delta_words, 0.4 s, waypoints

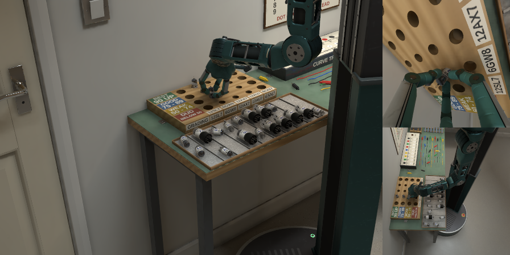R 41 798 1648, -24 92 31, -43 19 -88, 18, tips 0 -19 153, 12 7 151, -16 9 152. Base. Camera 859, -2 49 87, 100 4 0

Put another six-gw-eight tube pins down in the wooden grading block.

R right 6 down 1 near 7 tipnear 1 close 15t500504499i501501500m504497499 B500500500
